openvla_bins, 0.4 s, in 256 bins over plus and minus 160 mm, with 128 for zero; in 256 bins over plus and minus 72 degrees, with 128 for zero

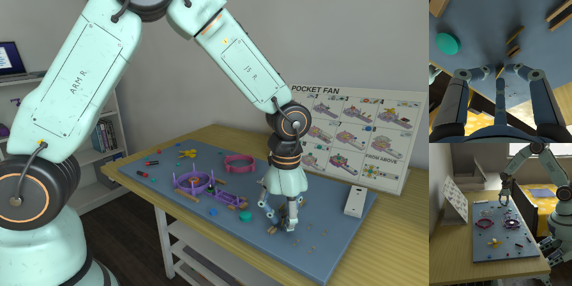R 163 183 616, 7 93 37, 92 9 -39, 22, tips 0 -19 146, 16 9 146, -17 9 146. Base. Camera 441, -6 -93 -37

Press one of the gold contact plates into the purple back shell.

128 128 128 128 128 128 30 128 131 128 127 127 128 129 127 128 128 128 128
